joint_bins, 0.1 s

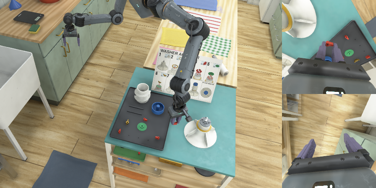R joints 15 -5 -1 87 18 -98 87, 529 -203 72, 8 13 -99, 97 -23 4, 94. L joints 55 107 -100 76 -49 19 -27, 128 772 138, 0 0 -100, 100 -6 0, 24. Torso joints 570. Base. Camera 638 1391 1238, -28 -60 -75, -93 37 4

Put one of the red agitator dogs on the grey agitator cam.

128 128 128 128 128 128 128 255 131 135 121 126 129 133 147 43 128 128 128 128
